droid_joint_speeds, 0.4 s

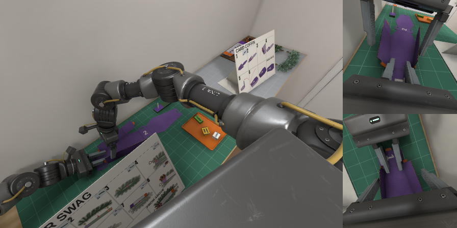R joints 75 1 -98 64 -61 1 -125, 542 43 911, -4 31 -95, 99 13 0, 110. L joints 50 34 -86 79 -22 21 -139, 524 74 878, 11 -88 -47, -99 -12 -1, 28. Torso joints 858. Base. Head -31 51. Camera 111 -40 1548, 54 -33 -78, -52 -85 0

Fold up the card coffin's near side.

[0.00, 0.00, -0.03, 0.04, -0.04, -0.06, 0.04, 0.00, 0.00, 0.00, 0.00, 0.00, 0.00, 0.00, 0.00, 0.75, 0.000, 0.000, 0.000, 0.000, 0.00, 0.00]
